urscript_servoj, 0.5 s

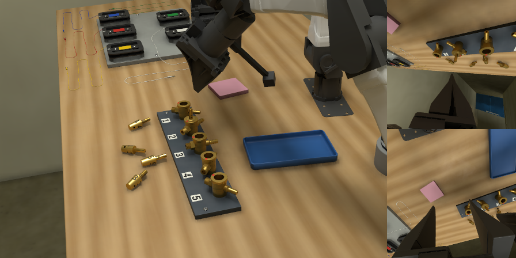R joints 4 -2 97 85 90 5, 276 -280 964, 0 1 -100, 3 100 1, 75. L joints 60 35 65 41 110 31, 368 -153 921, 59 -34 -73, 41 91 -9, 0. Camera 406 805 1398, -2 -86 -51, -100 6 -6
servoj([0.0692, -0.0315, 1.6872, 1.4878, 1.5649, 0.0955]) # right
rq_move(0) # right
servoj([1.0405, 0.6171, 1.1407, 0.7088, 1.9158, 0.5326]) # left
rq_move(255) # left

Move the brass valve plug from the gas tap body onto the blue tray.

servoj([1.0405, 0.5966, 1.3505, 0.4358, 1.9529, 0.4337]) # left
rq_move(115) # left
